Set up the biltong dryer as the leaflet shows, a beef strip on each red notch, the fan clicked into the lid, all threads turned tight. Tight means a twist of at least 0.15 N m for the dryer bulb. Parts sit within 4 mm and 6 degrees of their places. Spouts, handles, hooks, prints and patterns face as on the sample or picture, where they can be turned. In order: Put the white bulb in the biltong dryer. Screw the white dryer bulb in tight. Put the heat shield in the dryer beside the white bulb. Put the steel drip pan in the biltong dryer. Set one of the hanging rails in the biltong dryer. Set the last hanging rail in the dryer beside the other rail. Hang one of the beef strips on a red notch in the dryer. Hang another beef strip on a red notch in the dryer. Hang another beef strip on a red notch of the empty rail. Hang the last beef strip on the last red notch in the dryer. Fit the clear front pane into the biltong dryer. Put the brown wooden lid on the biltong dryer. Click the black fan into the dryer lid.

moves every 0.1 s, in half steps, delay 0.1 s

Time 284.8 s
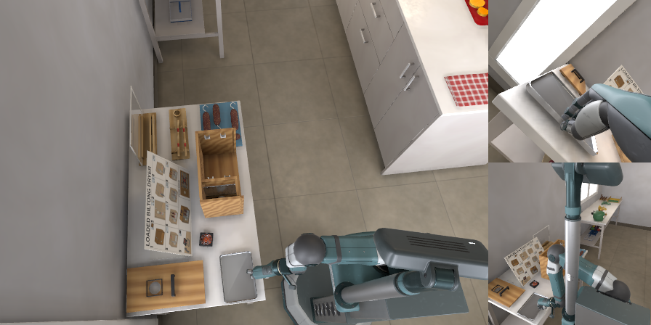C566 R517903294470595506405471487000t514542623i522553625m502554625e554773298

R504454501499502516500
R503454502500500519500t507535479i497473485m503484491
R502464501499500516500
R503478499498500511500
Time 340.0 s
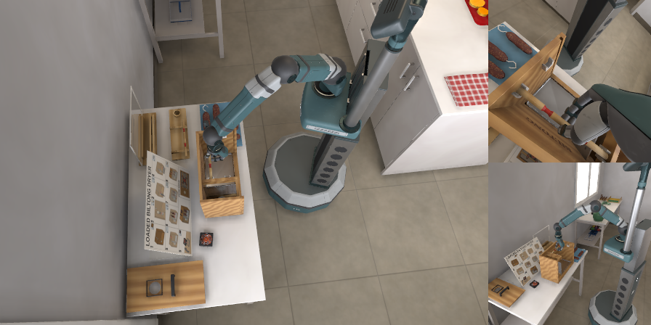C566 R468855413443582499582557505007t515534624i521555625m505556625e539751450

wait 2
Rt501513496i500491497m500496498
Rt500505499i500497499m500499499
Rt500499500i500501500m500501500
Rt500497500i499503500m500503500
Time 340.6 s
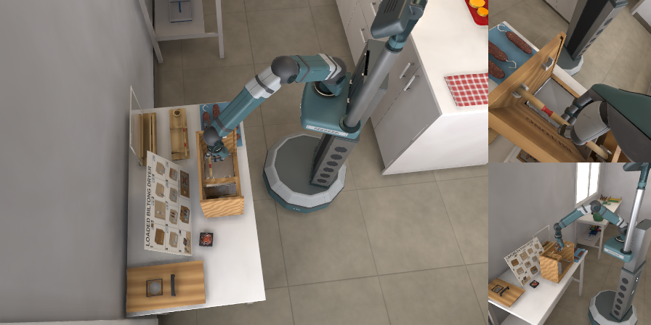C566 R468855413443582499582557505008t515533624i522555626m505557625e539752450

Rt500495500i499505500m500505500
Rt500493500i500512500m500509500
Rt500495500i500509500
Rt500499500
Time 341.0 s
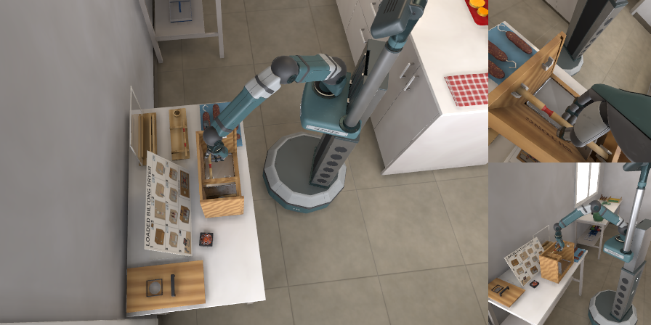C566 R468855413443582499582557505021t515527624i521563626m505563625e539752450

Ri500501500
hold
hold
Rm499500500
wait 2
R506480502t500499500i500501500m500501500
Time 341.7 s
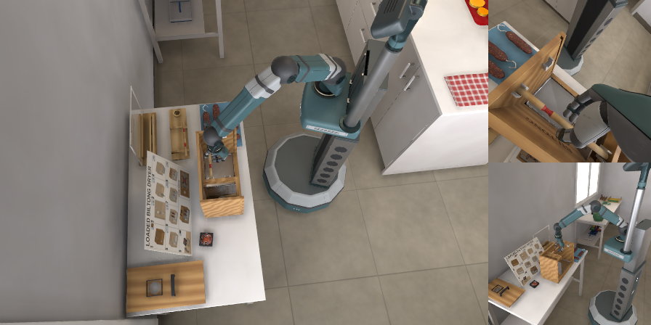C566 R468855413443582499582557505024t515527624i521566625m504566625e539752450

R512458500
R514434500
R512420503501502498500t500499500i500501500m500501500
R504408519501510498500
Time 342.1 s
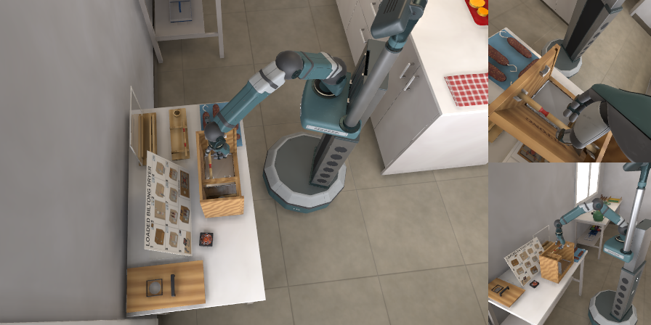C566 R470845413442582499582558505026t515526624i521567625m504567625e542747452

R492404538501522498500
R480412559501536498500
R473426573502546501500
R473456571498552506500
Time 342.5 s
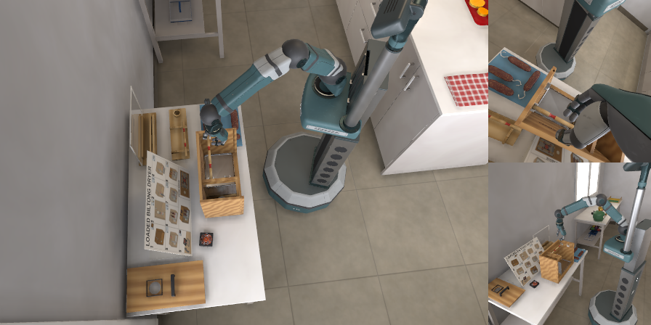C566 R467824425444582514581557486027t515526624i521568626m504568625e546739460

R478484559494556513500
R484508547492556516500
R485524541488554518500
R485530538487554520500
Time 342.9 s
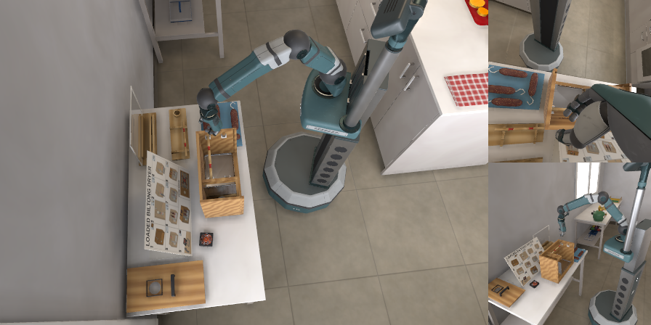C566 R463823435445578530564563456027t515526624i521568626m504568625e547736464

R487532537485552519500
R487532537483552518500
R486530536483552518500
R486530536482552517500
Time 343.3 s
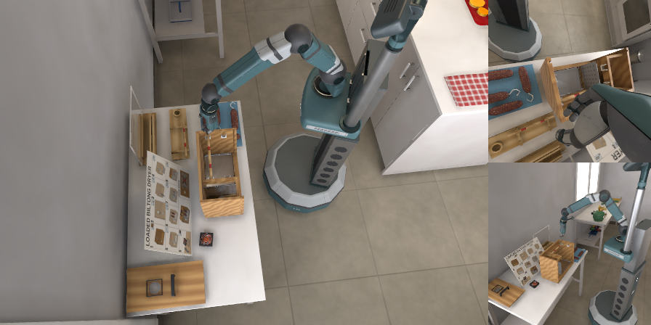C566 R460830444449575543532563429027t515526624i521568626m504568625e549733468

R487530537480552516500
R486528539479552517500
R485528538477550516500
R485528538476550515500
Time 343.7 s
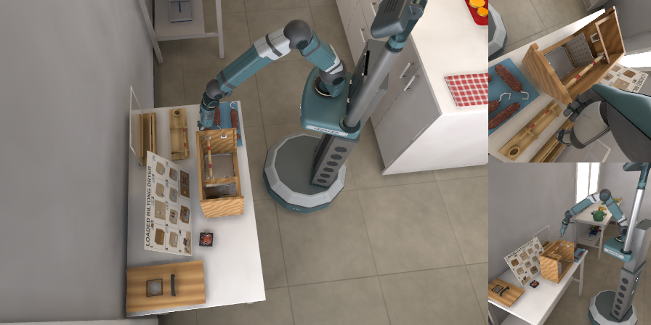C566 R457837453460577550490550414027t515526624i521568626m504568625e548733473

R486530539475550517500
R486530539475550517500
R486528539472548517500
R485530541472548517500
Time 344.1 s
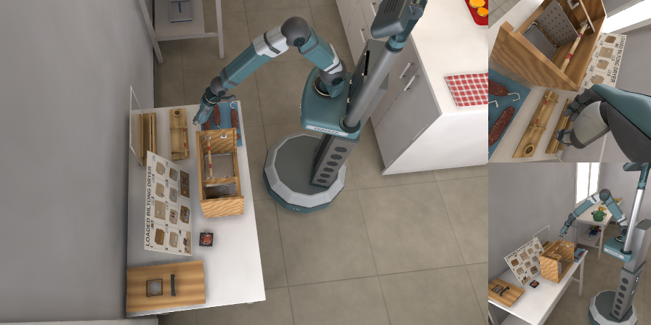C566 R454844461468582547453530417027t515526624i521568626m504568625e547733477

R485532541470546516500
R482536534467544517500
R480540530466544518500
R476546525465542517500
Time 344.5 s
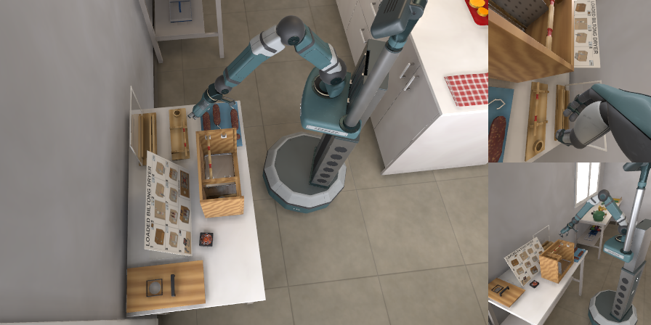C566 R451852468472589537425504434027t515526624i521568626m504568625e542736480

R473554518463540519500
R468564508461538520500
R462572499458536520500
R456580487457532517500
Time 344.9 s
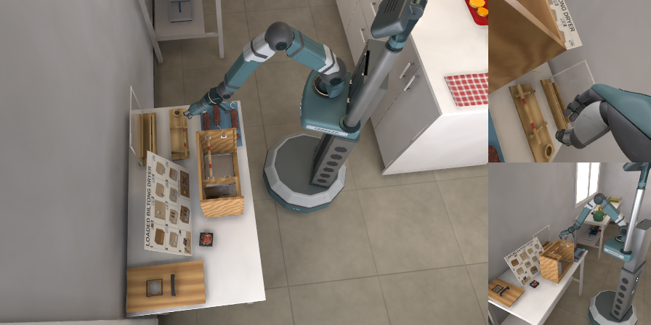C566 R445863470469593521412480457027t515526624i521568626m504568625e535743480

R453588476457526517500
R456582469464518515500
R463568469473512511500
R475546476480508508500
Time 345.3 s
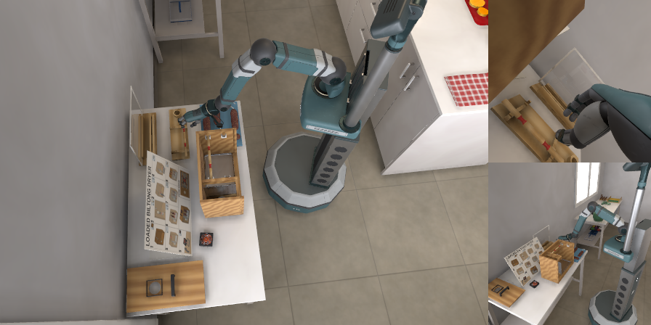C566 R434882464461592499410461483027t515526624i521568626m504568625e520766478

R485528483487504506500
R492514490
hold
hold
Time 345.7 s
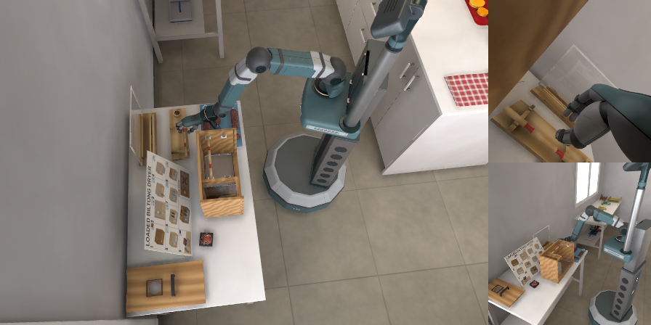C566 R432886461458591494410458487027t515526624i521568626m504568625e518771477

hold
R497516501500500500500
R494534501
R492550502
R490556501
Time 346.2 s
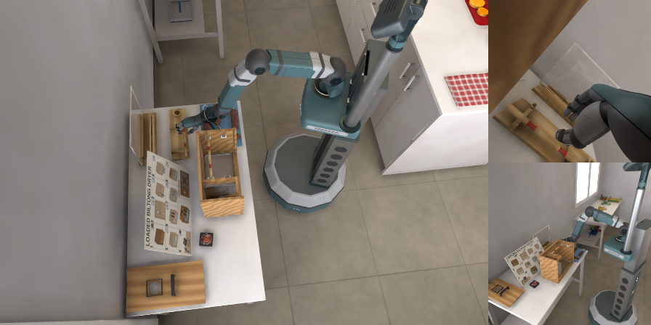C566 R431891461458591494410458487027t515526624i521568626m504568625e516777477

R493550500
R496538499
R496528499
R497520501
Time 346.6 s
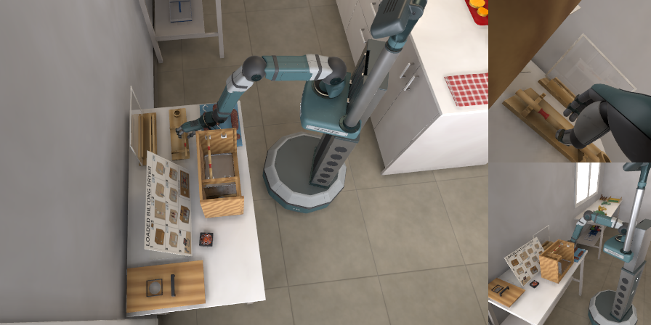C566 R430901461458591495410458487027t515526624i521568626m504568625e514786477

R499512502
hold
R500500500
hold
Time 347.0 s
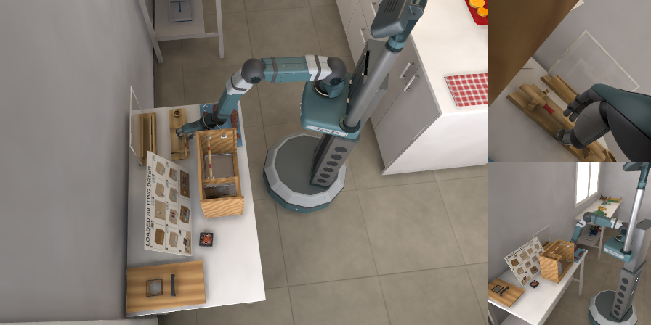C566 R429903461458591495410458487027t515526624i521568626m504568625e514787477

Rt500505500i500495500m500495500
hold
Rt500505500i500494500
Rt500504500i500494500m500495500
Rt500504500i500494500m500495500
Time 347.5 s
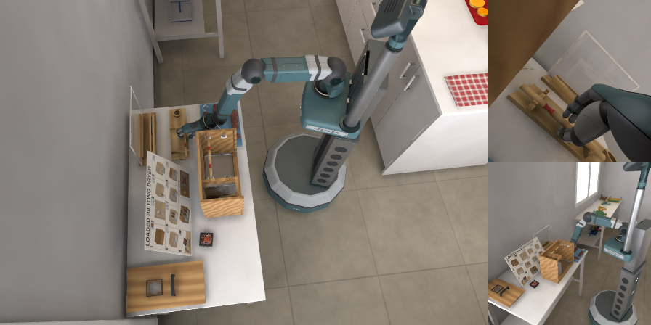C566 R429903461458591495410458487018t515530624i521563626m504563625e514787477

Rt500504500i500494500m500495500
Rt500504500i500494500m500495500
Rt500502500i500499499m500495500
Ri500497499m500499500
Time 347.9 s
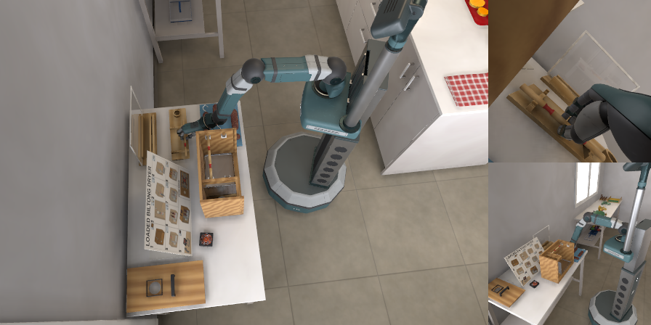C566 R429903461458591495410458487009t515533625i521558626m504558625e514787477

Rt501509497i500493497m500499498
Rt501515494i499489496m500497497
Rt502519493i499486495m501494497
hold
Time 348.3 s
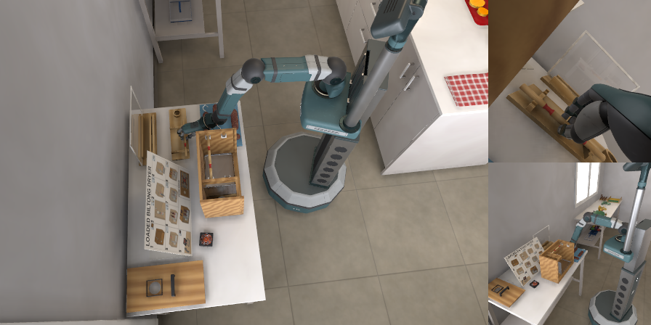C566 R429903461458591495410458487007t515535624i521557626m504558625e514787477

Rt502517494
hold
hold
R500488500
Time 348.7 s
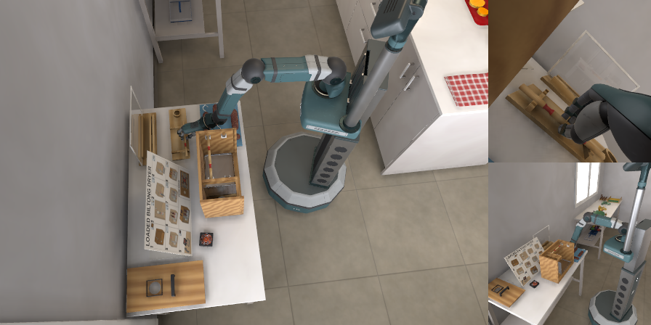C566 R429903461458591494410458487006t515535624i521556626m505557625e514787477

R500476500
R500462500
R500454500
R500458500
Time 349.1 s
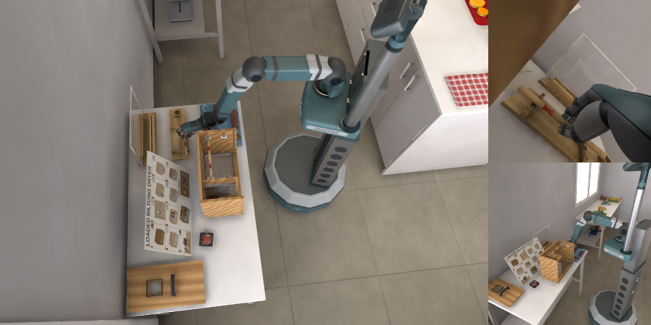C566 R429897461458591494410458487007t515535624i522556626m505557625e515781477

R500470500
R502486501
R500494500
hold
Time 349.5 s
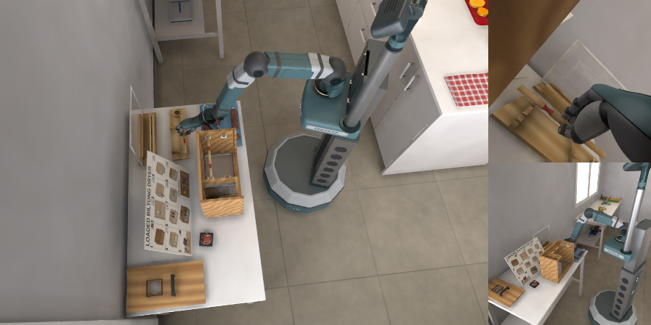C566 R429892461458591495410458487007t515535624i522556626m505557625e516777477

hold
R499484509502500497500
R498464518504500493500
R498436528509500489500
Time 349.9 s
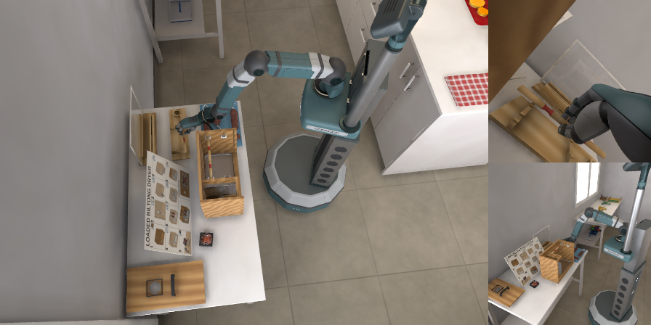C566 R429888463460592496409460487007t515535624i522556626m505557625e517773478

R500416533516496487500
R502400530525490483500
R506392523532482480500
R513396513537474481500
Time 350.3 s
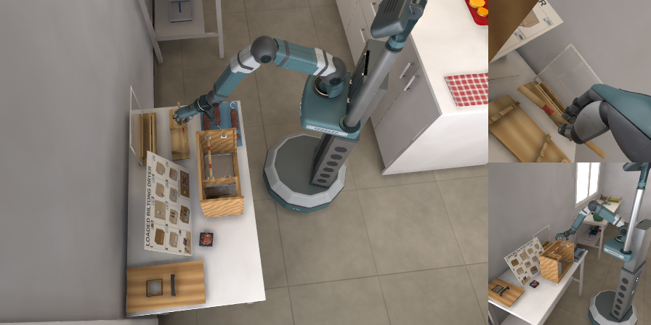C566 R430868469471595510407474474006t515535624i522556626m505557625e525755481

R515406503540468483500
R516420494542462484500
R518430488539460485500
R521436483537460488500
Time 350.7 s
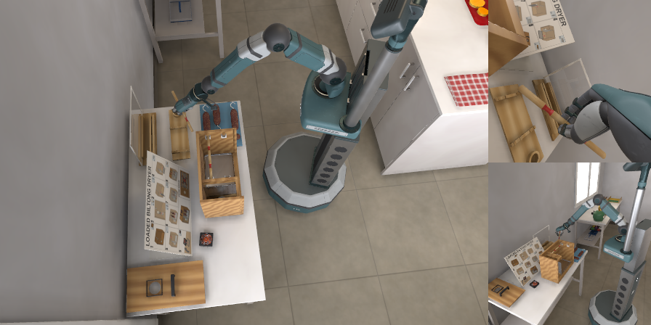C566 R433852470476593528414493449006t515535624i522556626m505557625e533745481

R523442479534458489500t503518494
R525450476535456487500
R526458474532456488500
R531466470529456488500
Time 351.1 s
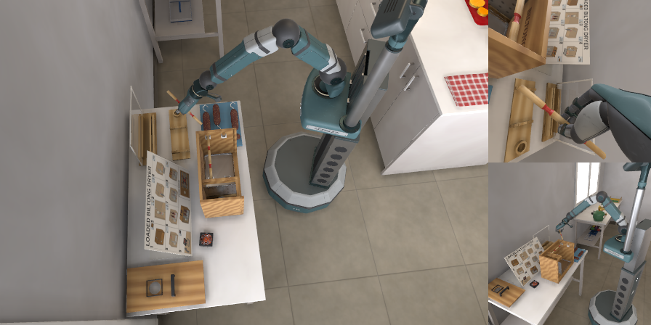C566 R439839465471585544438519424006t515535624i522556626m505557625e541737478

R534472467529454488500
R536478464529452488500
R538484460527452489500
R540492457525452488500
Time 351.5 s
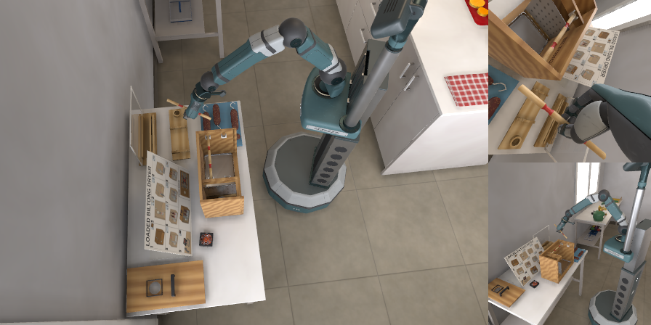C566 R445834459462578550466538414006t515535624i522556626m505557625e545735476

R542498454524452489500
R544504452522450488500
R546508452522450488500
R547510450521450490500
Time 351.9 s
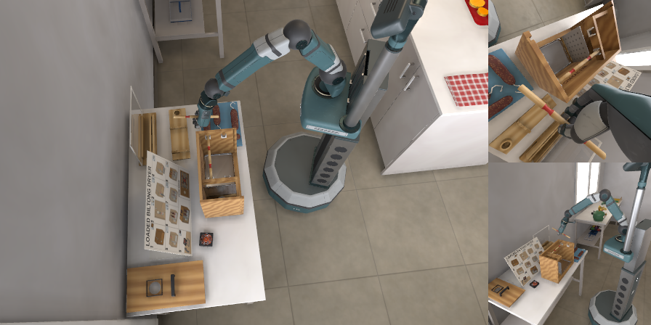C566 R455834448449573546506556418006t515535624i522556626m505557625e549733471

R547510450518450490500
R547510450519448489500
R545508450519448489500
R545508450517448489500
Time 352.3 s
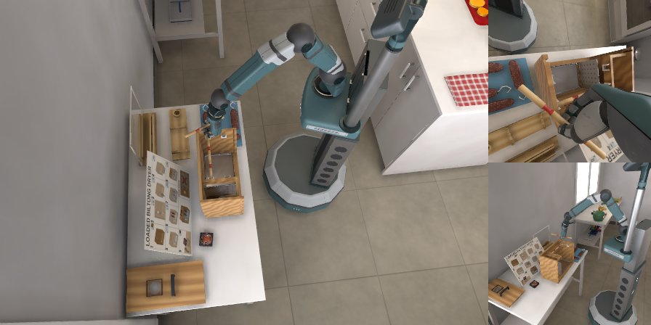C566 R464836438439571536536565432006t515535624i522556626m505557625e551732468

R545508450515448491500
R546510452515448491500
R545510453515448488500
R544508452515448488500
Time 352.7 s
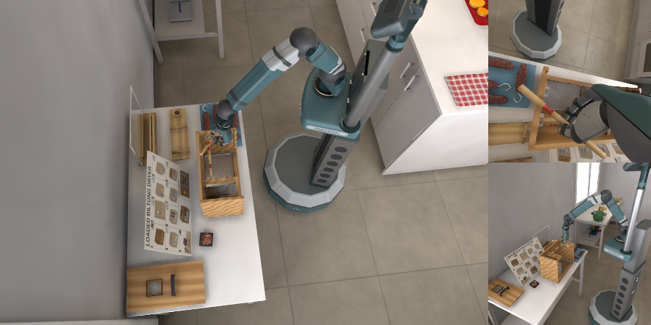C566 R473838427433572519562567460006t515535624i522556626m505557625e553732463

R544508452512448489500
R541506455512450489500
R535506461509454489500
R526506472507466493500
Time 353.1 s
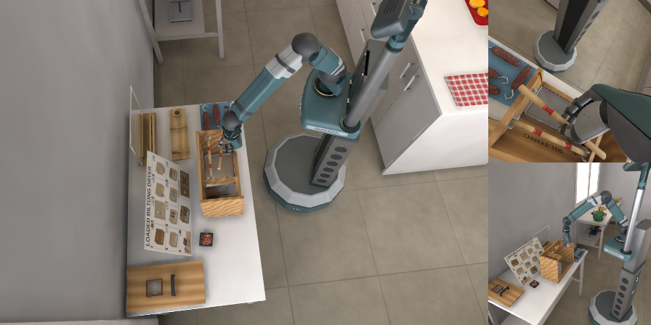C566 R482839417436577501576564493006t515535624i522556626m505557625e555733459

R517504482503480495500
R507500493501490498500
hold
R500500500
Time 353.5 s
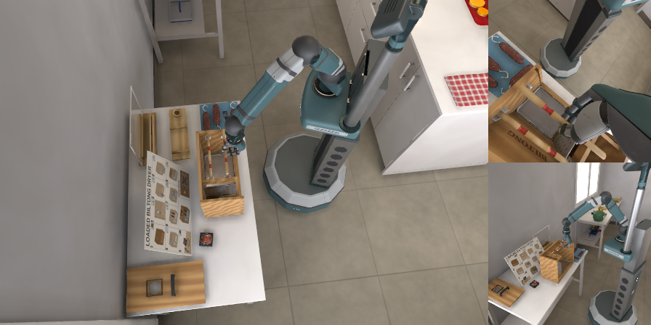C566 R485840413438578494578562505006t515535624i522556626m505557625e555734456

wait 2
Rt504518494
R500508500501500498500
R500526500502500497500
R499540502
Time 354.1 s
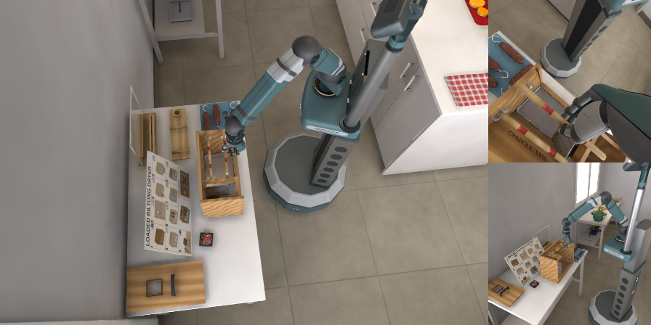C566 R485842413439579494579561506006t516535624i522556626m505557625e554735455

R499548504501500498500
R500544507
R500536507
R499526504
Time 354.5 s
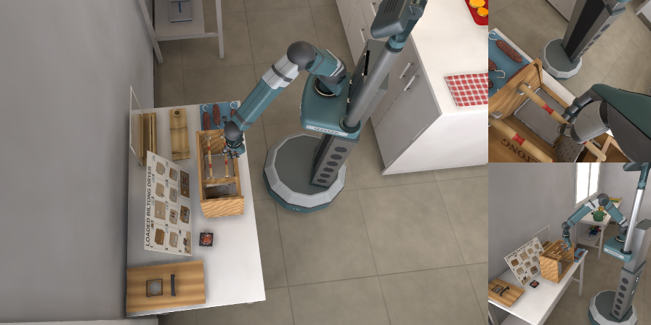C566 R485850414440580495580560506006t516535624i522556626m505557625e551738453

R501522503
R502516501
hold
hold
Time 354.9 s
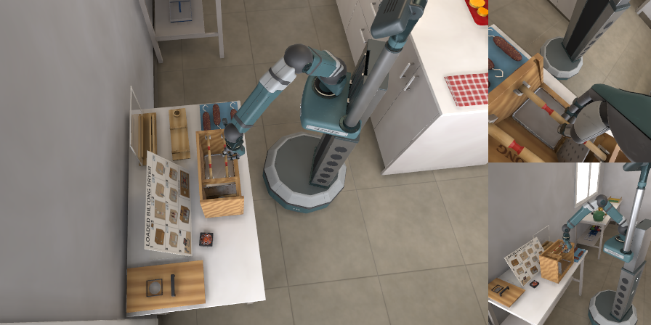C566 R485855414440580495579560506006t516535624i522556626m505557625e549740452

hold
Rt501509497i499493498m500497499
Rt501500500i500499500m500499500
Rt500498500i500502500m500502500
Rt500496500i500504500m500504500
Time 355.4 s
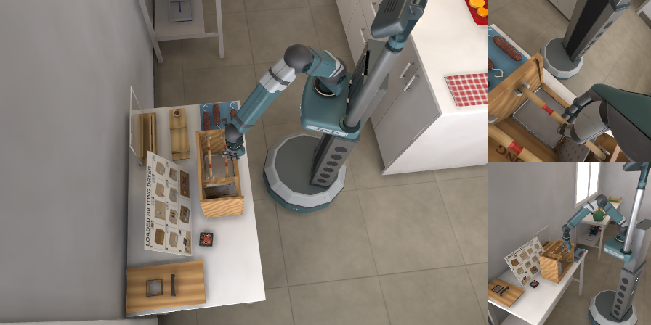C566 R485855414440580495579560506009t516533625i522557626m505558625e549740452

Rt500493500i500511499m500509500
Rt500493500
Rt500496500i500506499
Rt499499500
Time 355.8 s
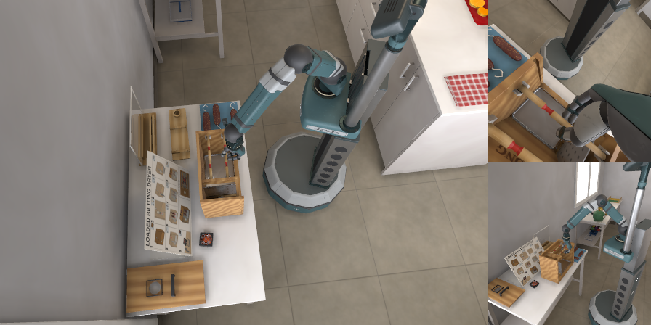C566 R485855414440580495579560506022t516528625i522565625m505565625e549740452

hold
hold
R506480502t500495500i500506501m499506500
R511460502t500487500i500513501m499513500
R515436503
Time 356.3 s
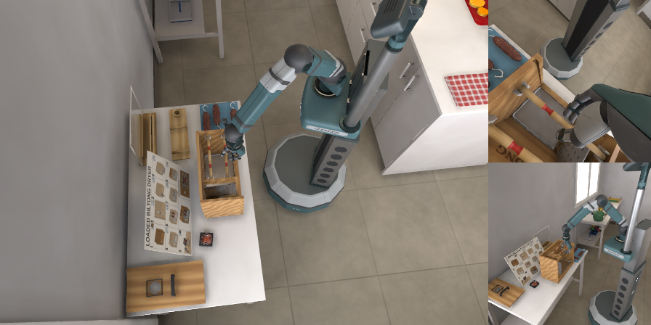C566 R486854414440580495579560506027t515526625i522568625m505568625e550739453

R512424503500502500500m500508500
R502428511498518503500
R488444521494534506500
R477468531493548507500
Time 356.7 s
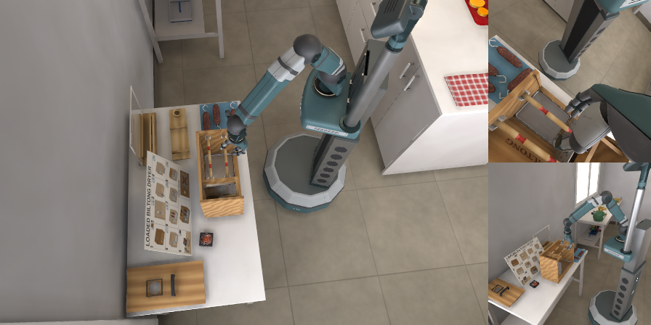C566 R487838416438578499578562498050t515514625i522579626m504580625e558731459

R471490536491554506500
R471500536491556506500
R473502537490556508500
R475500541488556507500
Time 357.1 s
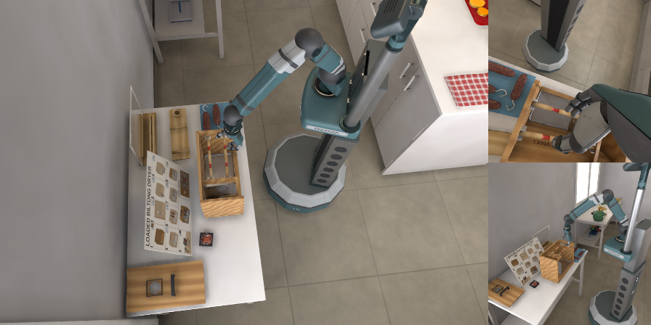C566 R482835424438576519568564465051t515514625i522579626m504580625e557730462

R476500544488556507500
R477500542488556507500
R477500542487556506500
R477498542486556507500
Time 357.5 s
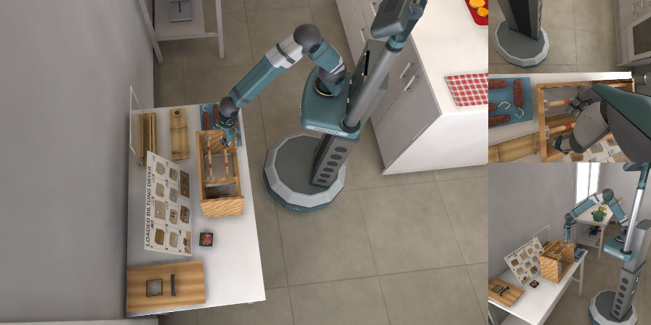C566 R477835433445575535547563439051t515514625i522579626m504580625e556730465

R477498542486554507500
R476498544484554506500
R475500546484556506500
R476500544484554506500
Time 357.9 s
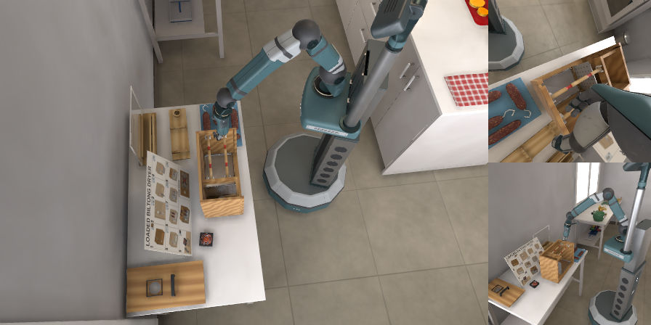C566 R473835442459578547514557419051t515514625i522579626m504580625e555729469

R477498545484554506500
R476498547482554505500
R476498547481554507500
R476500547481554507500
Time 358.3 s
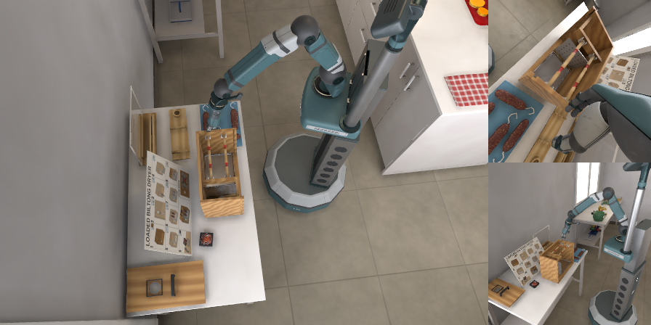C566 R468835453478583551473545415051t515514625i522579626m504580625e554729475

R476504547481554507500
R477510549480552506500
R477516549478552507500
R479526551478552507500
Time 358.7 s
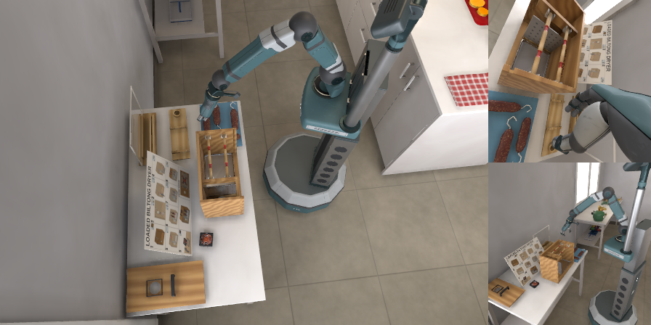C566 R464837463493590543439530427051t515514625i522579626m504580625e552729479

R480536552477552509500
R480550552477552509500
R483564551477550509500
R484584549477548509500
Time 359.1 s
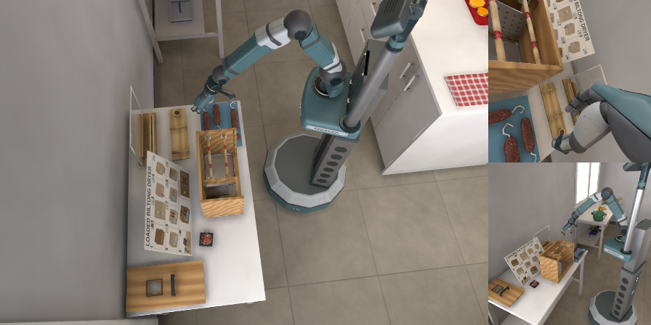C566 R460846472502596528413516453051t515514625i522579626m504580625e546733483

R487602549477546509500
R490614544480540508500
R494616539483534508500
R496604531487526508500
